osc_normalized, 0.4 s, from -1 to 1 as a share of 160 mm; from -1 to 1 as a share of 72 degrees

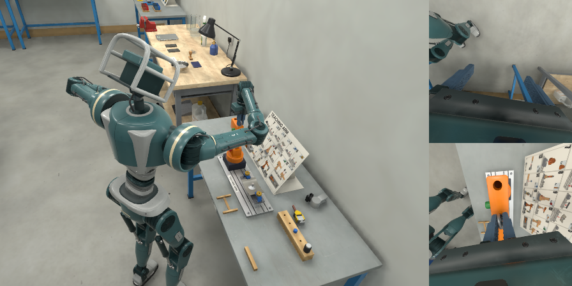R 551 -163 1087, -1 1 -100, 89 -46 -1, 11. L 300 344 930, 1 0 -100, 71 70 0, 110. Base. Camera -594 -762 1956, 65 43 -62, 58 -81 5

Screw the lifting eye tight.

[0.000, 0.000, 0.000, 0.000, 0.000, 0.000, 0.24, 0.000, 0.000, 0.000, 0.000, 0.000, 0.000, -1.00, 0.000, 0.000, 0.000]
